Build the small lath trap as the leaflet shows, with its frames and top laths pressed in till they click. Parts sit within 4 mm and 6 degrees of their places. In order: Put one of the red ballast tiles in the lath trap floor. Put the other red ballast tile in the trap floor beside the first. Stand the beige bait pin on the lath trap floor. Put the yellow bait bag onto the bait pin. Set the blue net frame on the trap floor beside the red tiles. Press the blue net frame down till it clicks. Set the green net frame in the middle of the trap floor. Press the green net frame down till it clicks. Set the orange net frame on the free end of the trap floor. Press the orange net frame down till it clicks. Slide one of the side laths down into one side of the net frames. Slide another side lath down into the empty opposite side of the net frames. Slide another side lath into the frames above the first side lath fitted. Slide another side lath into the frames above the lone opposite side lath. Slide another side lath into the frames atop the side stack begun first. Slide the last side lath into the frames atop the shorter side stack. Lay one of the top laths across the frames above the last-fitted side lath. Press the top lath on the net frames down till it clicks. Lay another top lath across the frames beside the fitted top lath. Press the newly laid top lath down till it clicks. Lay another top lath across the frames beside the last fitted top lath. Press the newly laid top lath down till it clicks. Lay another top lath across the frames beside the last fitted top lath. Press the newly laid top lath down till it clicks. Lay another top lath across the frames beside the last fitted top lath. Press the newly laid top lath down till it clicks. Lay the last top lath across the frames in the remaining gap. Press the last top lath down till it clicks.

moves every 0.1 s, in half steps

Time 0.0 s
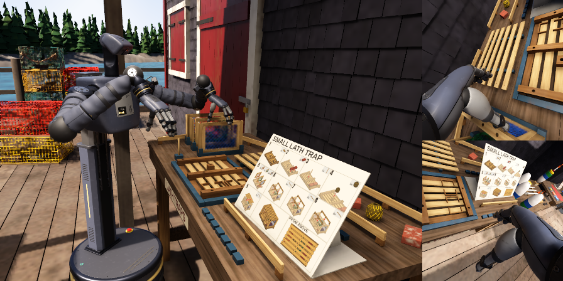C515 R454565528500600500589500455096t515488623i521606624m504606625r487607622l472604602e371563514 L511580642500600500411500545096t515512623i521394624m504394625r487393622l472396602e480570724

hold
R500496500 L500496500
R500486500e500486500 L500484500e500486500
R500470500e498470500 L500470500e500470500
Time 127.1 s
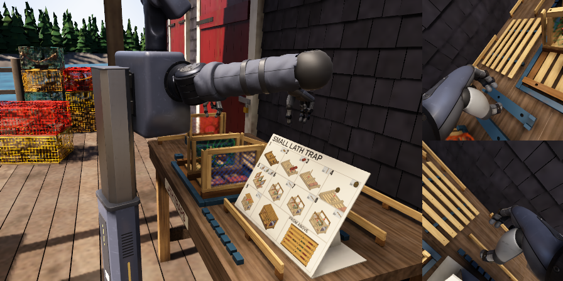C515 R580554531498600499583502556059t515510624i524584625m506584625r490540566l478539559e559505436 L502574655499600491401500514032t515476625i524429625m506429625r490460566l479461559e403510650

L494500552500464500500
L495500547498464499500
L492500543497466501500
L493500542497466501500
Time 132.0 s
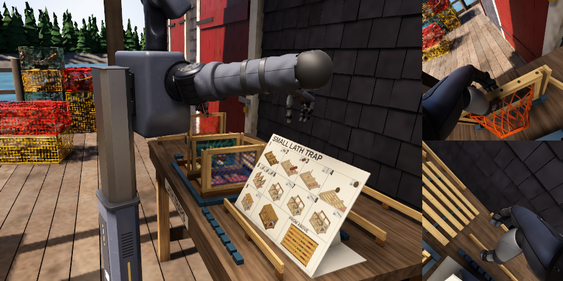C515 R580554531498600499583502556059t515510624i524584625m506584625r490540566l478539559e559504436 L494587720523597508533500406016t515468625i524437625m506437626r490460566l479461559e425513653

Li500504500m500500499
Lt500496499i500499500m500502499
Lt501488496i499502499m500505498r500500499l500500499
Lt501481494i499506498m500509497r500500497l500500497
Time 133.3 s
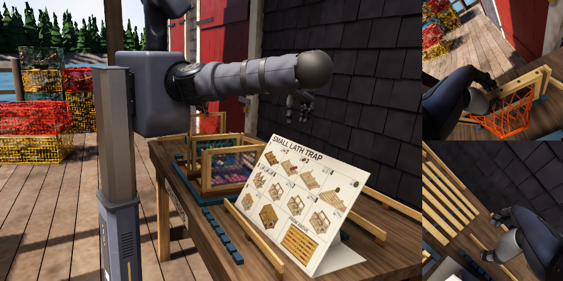C515 R580554531498600499583502556059t515510624i524584625m506584625r490540566l478539559e559504436 L494585721523597508533500406013t515466624i524438625m507439625r491459558l479460553e425512653

L502436487500498500500r499499499l500499499e485474497
L502436472e485470497
L508446442500496500500
L511460416500492500500r500499499l500499499
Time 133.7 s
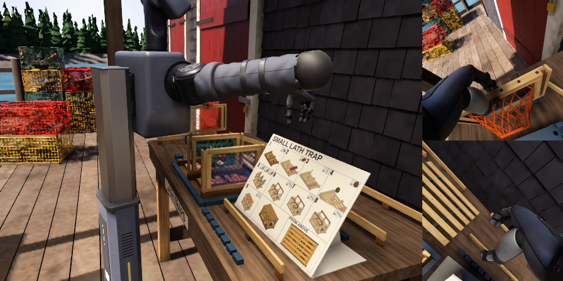C515 R580554531498600499583502556059t515510624i524584625m506584625r490541566l478539559e559505436 L494572714522597509535500406013t515466624i524438625m507439625r490458557l478459552e420507653

L514468412500492500500
L511472423499492502500
L511478435499494502500
L510482446498496499500e501486498
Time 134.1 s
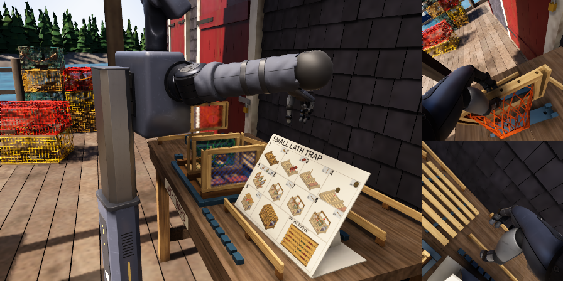C515 R580554531498600499583502556059t515510624i524584625m506584625r490541566l478539559e559505436 L497566697522597510540501409013t515466624i524438625m507439625r490458556l478458551e418505652

L506486463
L502490475500498500500
L502496487
L501498496
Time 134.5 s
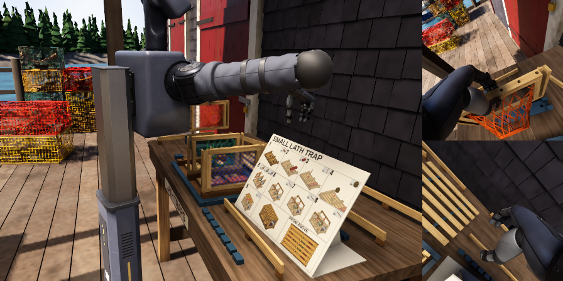C515 R580554531498600499583502556059t515510624i524584625m506584625r490541566l478539559e559504436 L498564691522597511542500409013t515466624i524438625m507439625r490458556l478458551e419503652

hold
hold
B496500498
B486500491
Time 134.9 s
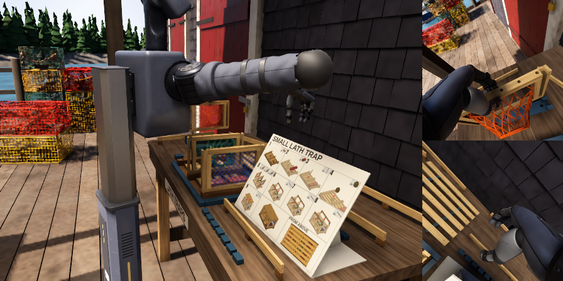C515 R580554531498600499583502556059t515510624i524584625m506584625r490541566l478539559e559504436 L498564691522597510542500409013t515466624i524438625m507439625r490458556l478458551e418503652

B472501480
L493494493 B458501468
R490494486 L492490487 B448502462
B443502460
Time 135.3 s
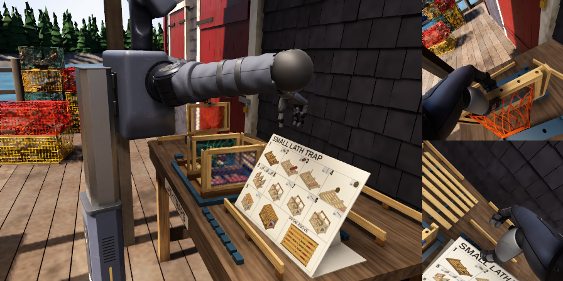C515 R567555512498600499587502550059t515510624i524584625m506584625r490541566l478539559e538504418 L497565677522597508535500406013t515466624i524438625m507439625r490458556l478458551e415503644

L498494496 B442503460
B446502463
L504504506 B454502469
B465501477
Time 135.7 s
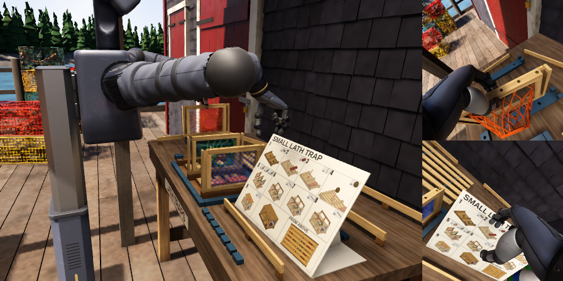C515 R544554485499600500592501540059t515510624i524584625m506584625r490541566l478539559e507504396 L494563657524597506524500403013t515466624i524438625m507439625r490458556l478458551e409503634

B478501486
R505502504 L503502503
hold
hold
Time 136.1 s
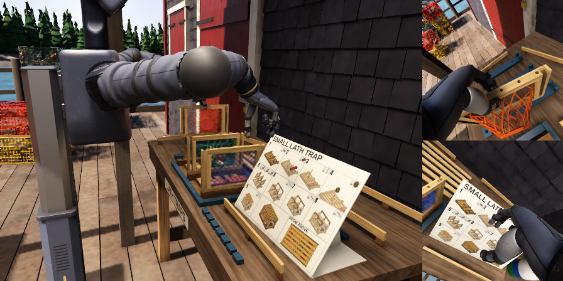C515 R539554479499600500593501537059t515510624i524584625m506584625r490540566l478539559e499504391 L493563653524597506521500402013t515466624i524438625m507439625r490458556l478458551e408503632

hold
hold
L493494495500500500500
hold
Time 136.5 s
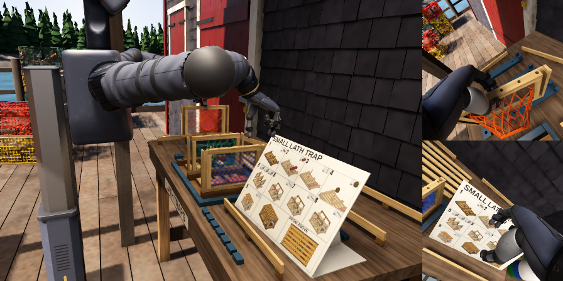C515 R539554480498600500593502538059t515510624i524584625m506584625r490541566l478539559e499504391 L493564653523597505522500402013t515466624i524438625m507439625r490458556l478458551e408503632

hold
hold
hold
L496504472500498500500
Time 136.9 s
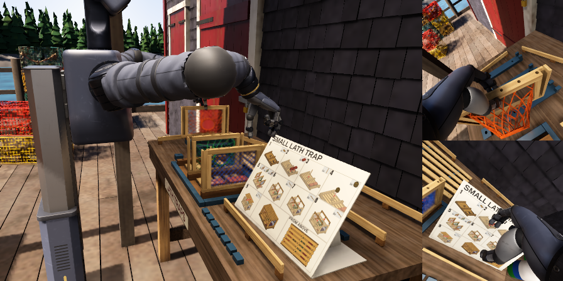C515 R539554480498600499593502538059t515510624i524584625m506584625r490540566l478539559e499504391 L493564654523597505522500402013t515466624i524438625m507439625r490458556l478458551e408503632

L494510441502494501500
L496514420502492501500
L497518412500492500500
L496520414500492500500e535496493
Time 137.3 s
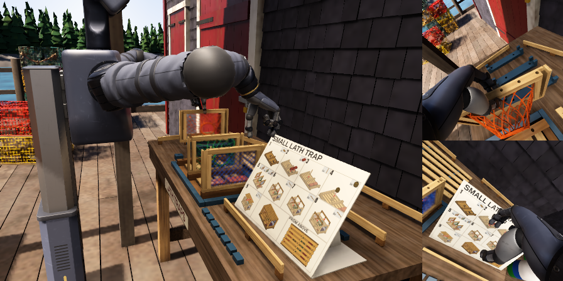C515 R539554480498600499593502538059t515510624i524584625m506584625r490540566l478539559e499504391 L492567638523597507527501404013t515466624i524438625m507439625r490458556l478458551e412503631

L495518422499492502500e541494491
L495518433499494502500e539496490
L495520442500494500500e534498490
L497520455
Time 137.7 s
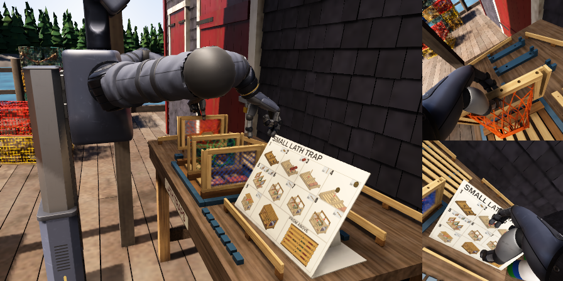C515 R539554480498600499593502538059t515510624i524584625m506584625r490541566l478539559e499504391 L491572623522597509532501405013t515466624i524438625m507439625r490458556l478458551e420503629

L498518469499498502500
L499516482499498502500
L499512493
hold
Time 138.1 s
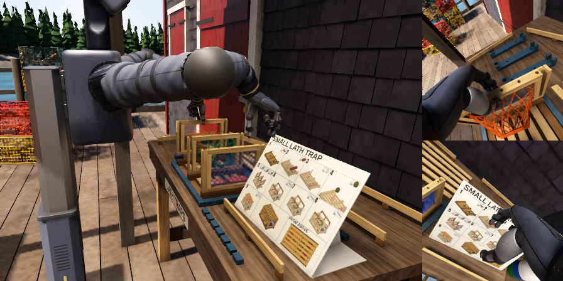C515 R539554480498600499593502538059t515510624i524584625m506584625r490540566l478539559e499505391 L490576618521597509533502406013t515466624i524438625m507439625r490458556l478458551e424504628

L500500500498500499500
hold
hold
hold
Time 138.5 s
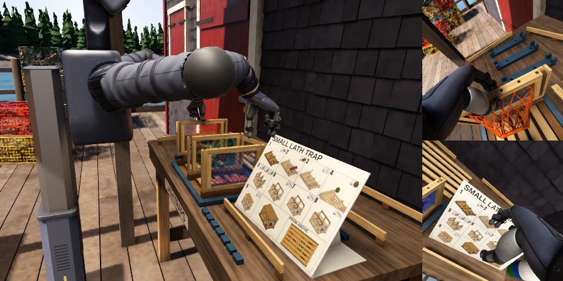C515 R539554480498600500593502538059t515510624i524584625m506584625r490540566l478539559e499505391 L491576618522597508533501406013t515466624i524438625m507439625r490458556l478458551e424504628

L500502500
L500504500
L500506500
L500506500
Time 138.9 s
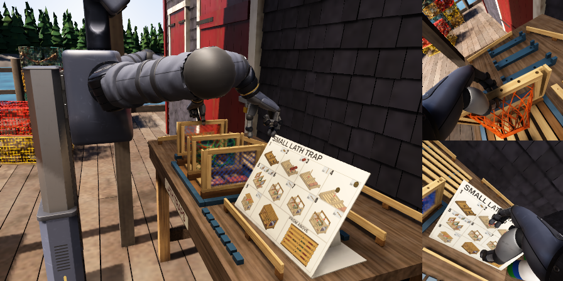C515 R539554480498600499593502538059t515510624i524584625m506584625r490540566l478539559e499505391 L491577618522597508533501406013t515466624i524438625m507439625r490458556l478458551e424504628

L500508500
L500508500
L498508499
L498508499
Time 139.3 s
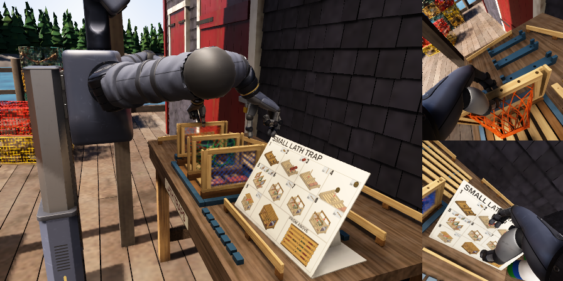C515 R539554480498600499593502538059t515510624i524584625m506584625r490540566l478539559e499505391 L491579618522597508533501406013t515466624i524438625m507439625r490458556l478458551e424505628

L500510500t503481494i498509497m499512495r500499500
L500510500
L500510500
L500508500
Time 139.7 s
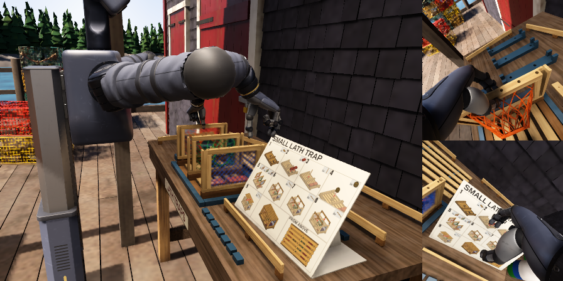C515 R539554480498600499593502538059t515510624i524584625m506584625r490540566l478539559e499505391 L491581618522597508533501406013t516466625i523438625m506439625r490457556l478458551e425507628

L500504500
hold
hold
L498500499500504500500
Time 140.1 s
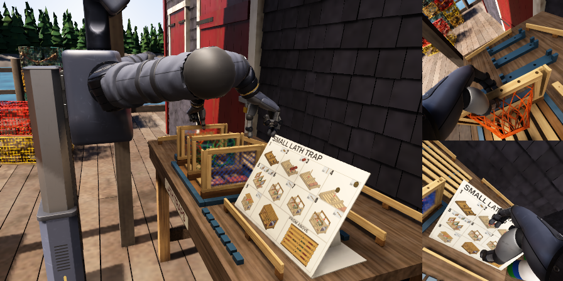C515 R539554480498600500593502538059t515510624i524584625m506584625r490540566l478539559e499505391 L491582618522597508533501406013t516466625i523438625m506439625r490457556l478458551e425507628

L500500500500506500500t502487496i499506498m499508497
L500500500500504500500t500495499i500502499m500503499
Lt500501500i500499500m500499500
Lt500502500i500498500m500498500
